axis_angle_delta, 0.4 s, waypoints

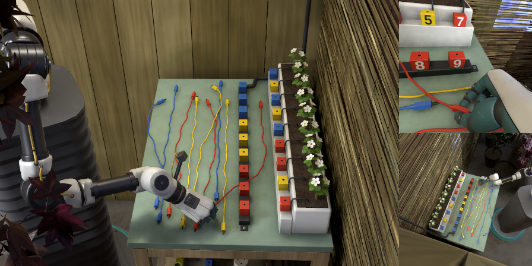R 395 -420 15, 39 24 -89, 53 -85 0, 1, tips 17 35 125, 16 57 125, 7 44 68, -10 42 60, -21 40 54. Base. Camera -42 -1393 1242, 30 70 -65, 91 -42 -4

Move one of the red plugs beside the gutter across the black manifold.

position: 0.0 0.0 -0.1; gripper: 0.3; thumb: 0.0 -0.2 0.0; index: 0.0 0.2 0.0; middle: 0.0 0.0 0.0; ring: 0.0 0.0 -0.1; little: 0.1 0.0 0.0
base: 0.0 0.0 0.0
